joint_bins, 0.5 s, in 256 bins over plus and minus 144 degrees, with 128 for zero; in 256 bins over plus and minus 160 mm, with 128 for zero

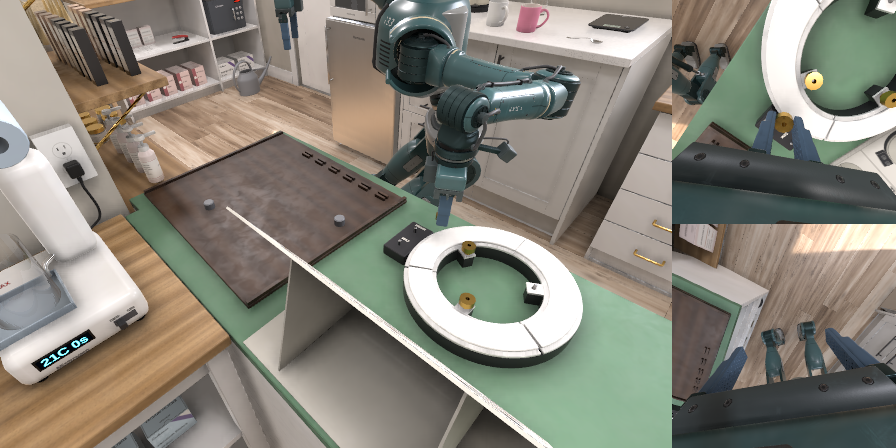R joints 120 18 -93 90 -61 97 -107, 416 -28 233, 0 0 -100, 0 -100 0, 110. L joints 93 147 -80 106 91 -101 129, 12 623 91, 1 0 -100, 17 99 0, 24. Torso joints 302. Base. Camera 130 1200 559, 11 -75 -65, -99 -11 -5

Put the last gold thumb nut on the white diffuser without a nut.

128 128 128 128 128 128 128 255 127 126 129 106 123 128 143 0 126 128 128 128
